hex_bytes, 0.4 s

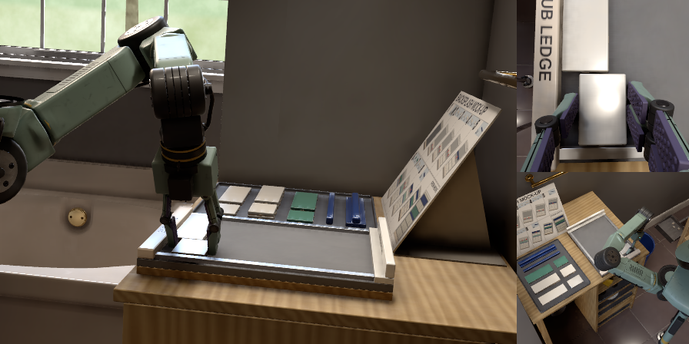R -79 309 1048, 9 92 38, 99 -5 -12, 51. Base. Camera 360, 1 19 98, 100 -7 0

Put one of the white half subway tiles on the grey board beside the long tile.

8038007FA7F880C7FC7DF800800800
